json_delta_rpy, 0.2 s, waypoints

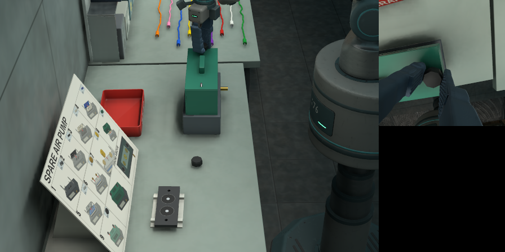R 436 -262 177, 0 0 -100, -73 -69 0, 29. Camera 965 1348 1146, -22 -77 -60, -95 30 -2

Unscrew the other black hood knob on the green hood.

{"arm": {"position": {"x": -0.1, "y": 0.8, "z": 0.6}, "rotation": {"roll": 0.1, "pitch": 0.1, "yaw": 0.0}, "grip": 0.45}}
